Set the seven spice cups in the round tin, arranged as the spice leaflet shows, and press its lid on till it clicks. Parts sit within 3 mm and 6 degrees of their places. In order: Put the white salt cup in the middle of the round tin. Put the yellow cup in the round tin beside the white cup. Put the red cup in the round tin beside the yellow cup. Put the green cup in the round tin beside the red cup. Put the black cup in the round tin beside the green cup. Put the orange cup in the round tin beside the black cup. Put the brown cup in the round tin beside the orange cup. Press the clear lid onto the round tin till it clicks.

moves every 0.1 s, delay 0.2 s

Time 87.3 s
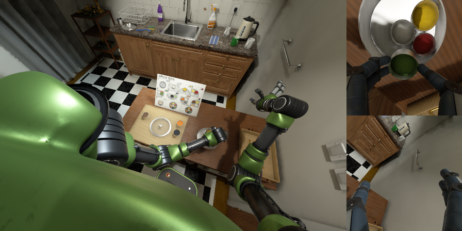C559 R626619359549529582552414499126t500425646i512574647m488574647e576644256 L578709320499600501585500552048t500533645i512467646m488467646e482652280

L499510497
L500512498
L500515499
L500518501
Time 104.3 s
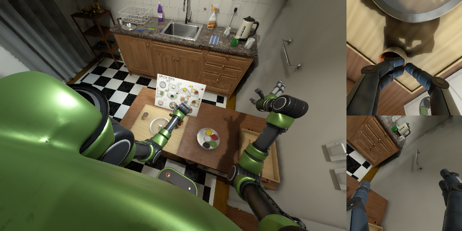C559 R626619359549529582552414499126t500425646i512574647m488574647e576644256 L513720371503599490472511595000t500510645i512492646m488492646e469653288

L499471500497500499500
L499473500497500499500
L499482499
L500490499
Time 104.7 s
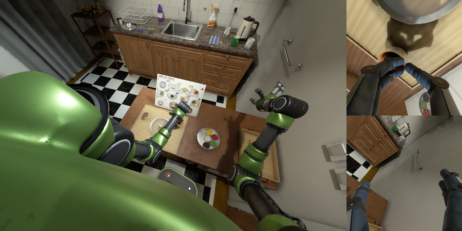C559 R626619359549529582552414499126t500425646i512574647m488574647e576644256 L512712371504599487472514595000t500509645i512492646m488492646e469653288

hold
L500498499
hold
hold
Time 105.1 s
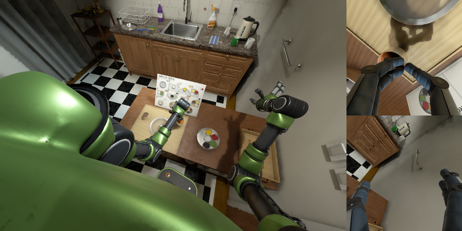C559 R626619359549529582552414499126t500425646i512574647m488574647e576644256 L513710371504599486472515595000t500509645i512492646m488492646e469653288

hold
L503496496500501500500
L509491492500503500500
L520486483499507500500
L530483474499511500500
L541486465499514500500
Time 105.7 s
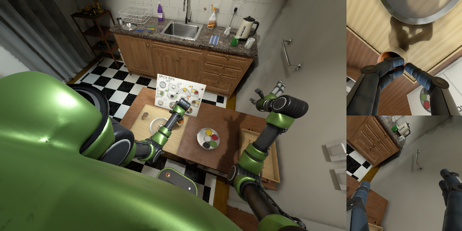C559 R626619359549529582552414499126t500425646i512574647m488574647e576644256 L515708369504599485475515596000t500509645i512492646m488492646e469653288

L548491459499516499500
L553496455498517499500
L554499454498518499500
L554501455498518500500
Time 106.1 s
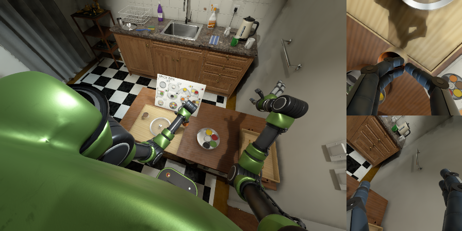C559 R626619359549529582552414499126t500425646i512574647m488574647e576644256 L527704359502599484489516598000t500509645i512492646m488492646e471653285

L552503456498518500500
L548506459498517500500
L543508463498515499500
L534509471499511499500
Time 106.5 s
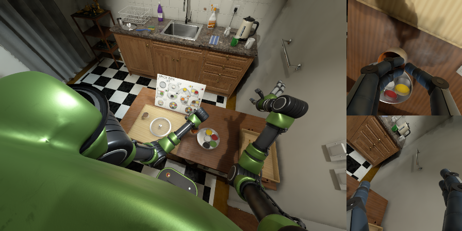C559 R626619359549529582552414499126t500425646i512574647m488574647e576644256 L545705344498598482509518598000t500509645i512492646m488492646e477653284

L524507479499508499500
L513504488
hold
hold
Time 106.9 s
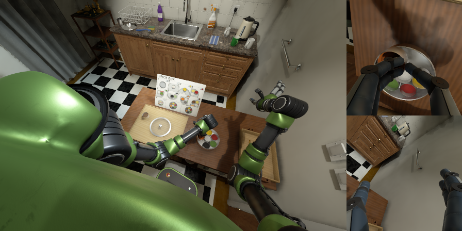C559 R626619359549529582552414499126t500425646i512574647m488574647e575644256 L556708335496598482521519596000t500509645i512492646m488492646e480652284

Lt500488495i500510496m500511495
hold
hold
L499502500502500499500
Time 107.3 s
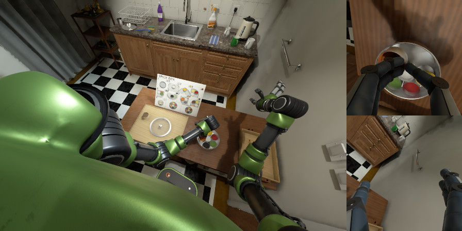C559 R626619359549529582552414499126t500425646i512574647m488574647e576644256 L557708334496598481522519596000t500509645i512492646m488492646e481652284

L498504500503500499500
L497507499503500499500
L497509499
L497512499
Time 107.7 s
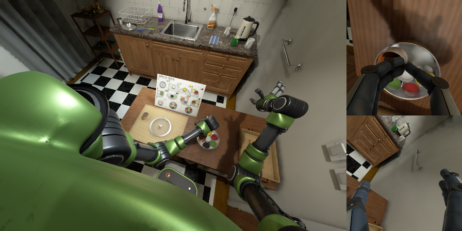C559 R626619359549529582552414499126t500425646i512574647m488574647e576644256 L556710334497599483522517596000t500509645i512492646m488492646e479652283

L498515500
L499519499
L500521499
L500520498
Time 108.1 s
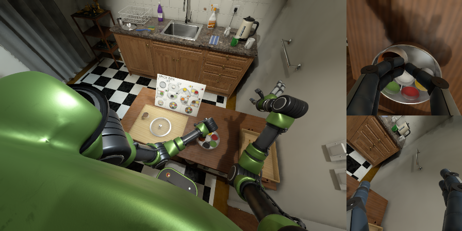C559 R626619359549529582552414499126t500425646i512574647m488574647e576644256 L556714334497599484522516596000t500509645i512491646m488492646e479652283

L500517499
L499511499
hold
hold
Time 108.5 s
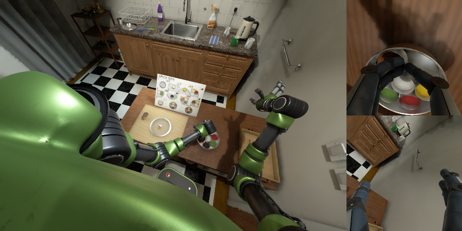C559 R626619359549529582552414499126t500425646i512574647m488574647e576644256 L556720334497599484522516596000t500509645i512491646m488492646e480652283

hold
Lt500491496i500507497m500508496
Lt500497499i500503499m500503499
Lt500501500i500499500m500499500
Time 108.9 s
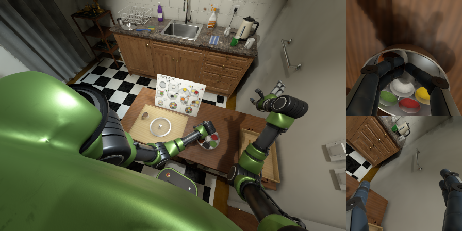C559 R626619359549529582552414499126t500425646i512574647m488574647e576644256 L556721334497599484522516596002t500510645i512491646m488491646e480652283

Lt500502500i500498500m500498500
Lt500503500i500497500m500497500
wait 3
Li500499500m500499500
hold
hold
L500493499
L499485500
L495473502t500501500m500499500
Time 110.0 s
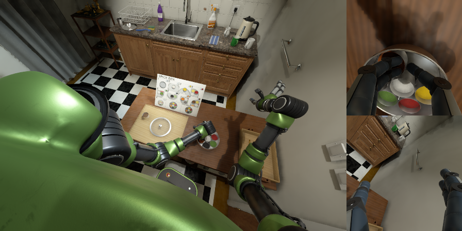C559 R626619359549529582552414499126t500425646i512574647m488574647e576644256 L556721334497599484522516596008t500513645i512488646m488488646e480652283

L487465505500498500500i500499500m500498500
L470470513501496500500t500501500
L453481520501493500500t500501500
L440492527501491500500
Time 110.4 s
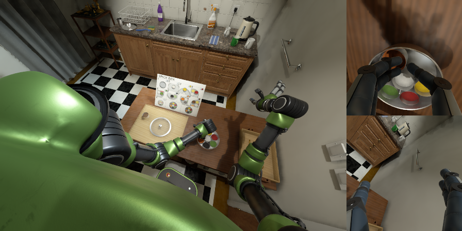C559 R626619359549529582552414499126t500425646i512574647m488574647e575644256 L554713335497599484521516596010t500514645i512487646m488487646e477653282

L434497529501490500500
L433499530501490500500
L433500530501490501500
L433500530501490501500
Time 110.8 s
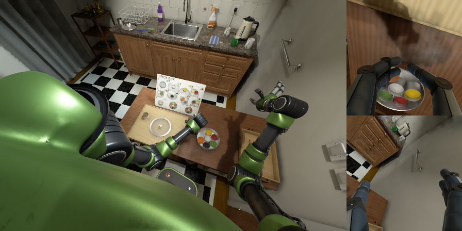C559 R626619359549529582552414499126t500425646i512574647m488574647e576644256 L536709344499599485512515598011t500515645i512487646m488486646e467655278

L434500530501490501500
L433500529501490501500
L434499530501490501500
L433500530501490501500
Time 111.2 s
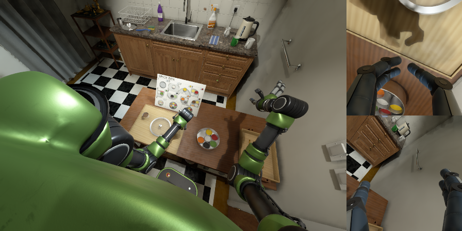C559 R626619359549529582552414499126t500425646i512574647m488574647e576644256 L512709355501599486499514599011t500515645i512487646m488486646e461655275

L434499530502490501500
L433499530502490501500
L433499530502490501500
L433499530501490501500
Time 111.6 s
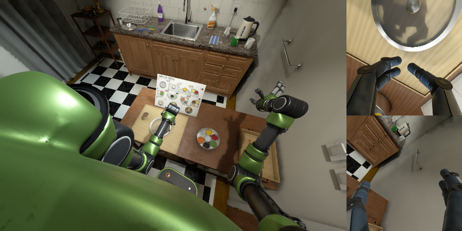C559 R626619359549529582552414499126t500425646i512574647m488574647e576644256 L493710364502599486489514598011t500515645i512487646m488486646e459656275

L434500530501490501500
L434500530501490501500
L434501530502489501500
L434501530502489501500
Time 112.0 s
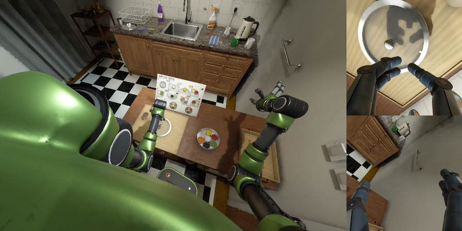C559 R626619359549529582552414499126t500425646i512574647m488574647e576644256 L469710375503599488477513596011t500515645i512487646m488486646e459655279

L434503530501490501500
L437506528501491501500
L443507526501492501500
L455506520501493501500
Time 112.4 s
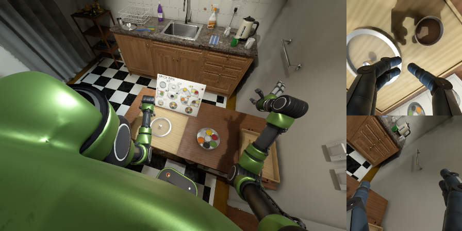C559 R626619359549529582552414499126t500425646i512574647m488574647e576644256 L450711384505599489467512594011t500515645i512487646m488486646e456654288

L469504513501495501500
L483502507
hold
hold
